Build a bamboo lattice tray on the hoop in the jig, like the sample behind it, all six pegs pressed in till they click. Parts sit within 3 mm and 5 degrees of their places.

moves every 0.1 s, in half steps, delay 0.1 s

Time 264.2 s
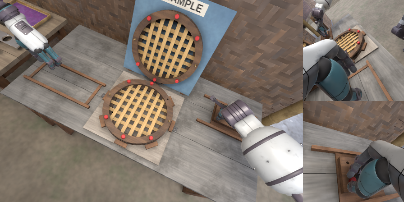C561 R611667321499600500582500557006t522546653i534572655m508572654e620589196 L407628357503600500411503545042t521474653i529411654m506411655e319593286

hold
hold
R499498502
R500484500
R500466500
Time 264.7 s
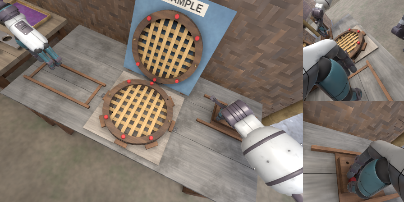C561 R611667321499600500582500557006t521545653i534571655m509571654e620589196 L407628357503600500411503545042t521474653i529411654m506411655e319593286

R500448500
R495438503e496476499
R477428507e491466508
R454426513498502499500e485458520
R425446518498504499500e481468540
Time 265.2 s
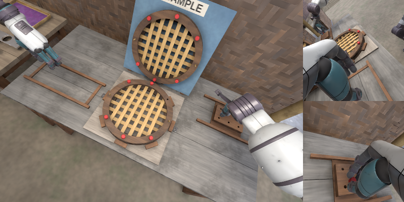C561 R610654322499600501582500557006t521545653i534571655m509571654e620584195 L407628357503600500411503545042t521474653i529411654m506411655e319593286

R406468524498506499500t501517495i498490496e476472555
R395488527498506499500t501519493i498489495m500492496e469474570
R395494527500506500500t502521492i497488495m499491495e467478571
R394494529500506500500t502522492i497488495m499490495e465480571
R395498527500506500500e458482577
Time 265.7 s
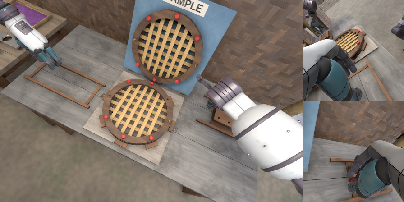C561 R587646328500600500585500553005t521545653i534571654m509571654e613577209 L407628357503600500411503545042t521474653i529411654m506411655e319593286

R394498529498506499500e454480578
R394498529500506500500e453484575
R394500529500506500500t503519493i497489496m500491496e448488576
R395502527499506502500t503520493i497488496m500490496e445488575
R401510527t503521492e443492572
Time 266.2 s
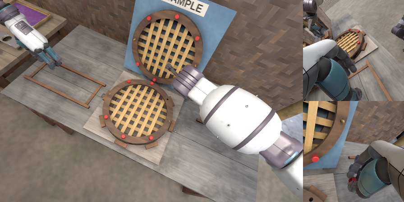C561 R560645335500600500588500548005t521546653i534571654m508571654e602573228 L407628357503600500411503545042t521474653i529411654m506411655e319593286

R412516524500504500500i497487495
R445532514
R477540505
R500530500
R503512499t502515495i498490496m500492496
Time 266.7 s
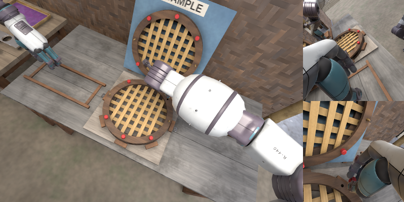C561 R542651340500600500589500545005t521546653i534571655m508571654e592574242 L407628357503600500411503545042t521474653i529411654m506411655e319593286

Rt502514496m500493497
hold
Rt502515495i497491497
hold
hold
